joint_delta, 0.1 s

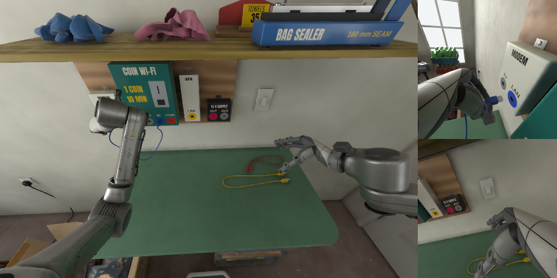R joints -10 102 -22 144 -3 -26 150, 471 -272 283, 25 70 -67, 94 -33 0, 104, tips 9 -10 133, 25 112 135, 6 113 135, -11 113 131. L joints 36 13 -2 106 -29 -111 96, 674 379 274, 61 1 -79, 5 -100 3, 3, tips 17 -36 122, 19 -62 123, 7 -49 67, -11 -47 60. Torso joints 785. Base. Head -3 42. Camera 138 -6 671, 74 -4 -67, -5 -100 0

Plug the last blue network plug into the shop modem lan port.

R500500500500500501500500r500500500 L502500500496500502501497t502486495i502513493m500501500r500500500 B500500500
